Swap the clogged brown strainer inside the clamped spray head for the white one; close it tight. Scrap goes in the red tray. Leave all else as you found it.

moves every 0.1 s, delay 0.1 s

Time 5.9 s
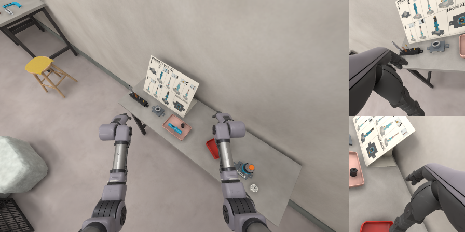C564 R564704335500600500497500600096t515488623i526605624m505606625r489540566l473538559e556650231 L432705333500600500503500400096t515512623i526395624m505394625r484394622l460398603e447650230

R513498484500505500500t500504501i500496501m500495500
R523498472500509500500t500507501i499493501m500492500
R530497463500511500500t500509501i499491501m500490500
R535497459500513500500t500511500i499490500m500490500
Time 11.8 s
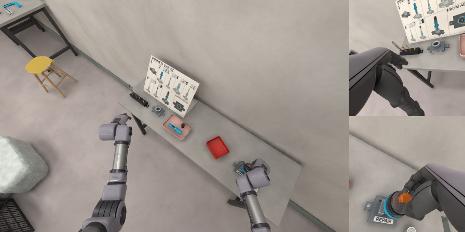C564 R612726279500600499573500568019t516529624i522563625m505564625r488542556l472539552e580650188 L432705333500600500503500400096t515512623i526395624m505394625r484394622l460398603e447650230

R501499499500448501500t501532486r500501500l500501499
R501499499501452501500
R501499499501457501500
R502500499500457500500
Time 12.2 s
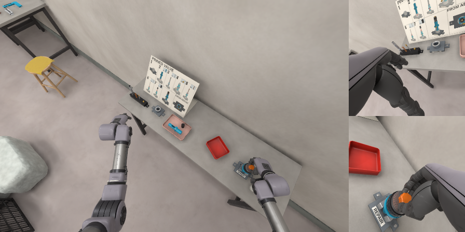C564 R612726279500600500503500600019t516529624i522563625m505564625r488543556l472540551e598642183 L432705333500600500503500400096t515512623i526395624m505394625r484394622l460398603e447650230

R502500500500457500500
R502499500500455501500
R502499500499453501500
R502499500499451501500
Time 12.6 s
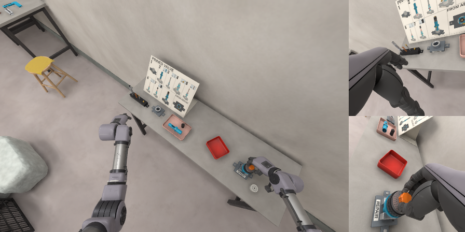C564 R612726278501600500450501587019t516530624i522563625m505565625r488543556l472540551e608637189 L432705333500600500503500400096t515512623i526395624m505394625r484394622l460398603e447650230

R502499500500447501500
R502499501500443501500t500531487
R502499501500440500500
R501499501499441500500
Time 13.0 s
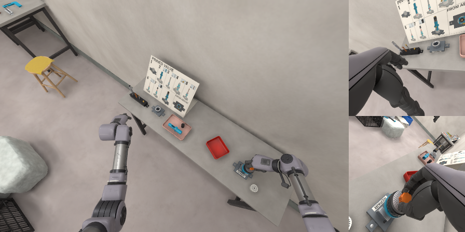C564 R612725278501600501402500519019t516530624i522563625m505565625r488543556l472540551e609638212 L433705333500600500503500400096t515512623i526395624m505394625r484394622l460398603e447650230

R501499502499441500500
R501499502499441500500
R500499502499442500500
R499499502499449499500
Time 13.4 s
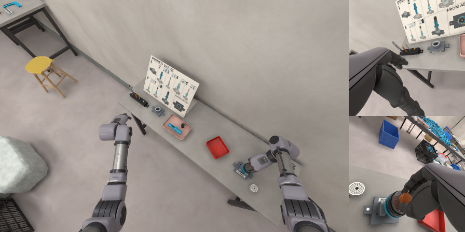C564 R613725278500600501420500440019t514530624i522563625m505565625r488543556l472540551e596640234 L433705333500600500503500400096t515512623i526395624m505394625r484394622l460398603e447650230

R499499501499468499500
hold
R499499501499498500500
hold
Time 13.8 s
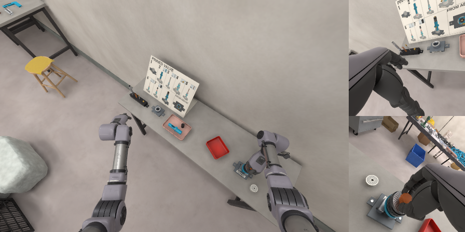C564 R613725278500600500439500420019t514530624i522563625m505565625r488543556l472540551e591640239 L433705333500600500503500400096t515512623i526395624m505394625r484394622l460398603e447650230

hold
Rt501521493i499491497m500488495
R499499501500501500500t500505499i500498499m500497499
Rt500499500i500501500m500501500
R499499501500502500500
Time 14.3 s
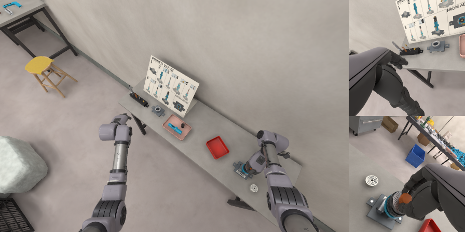C564 R613725278500600500439500421022t515528624i522564625m505566625r488543556l472540551e591640239 L433705333500600500503500400096t515512623i526395624m505394625r484394622l460398603e447650230

R499500501500507500500i500501500m500501500
R499500501500516500500t500500499
R499500500501532500500t500497500i500503500m500503500
R500500500501548500500t500494500i501507500m500506500r500499504l500499503
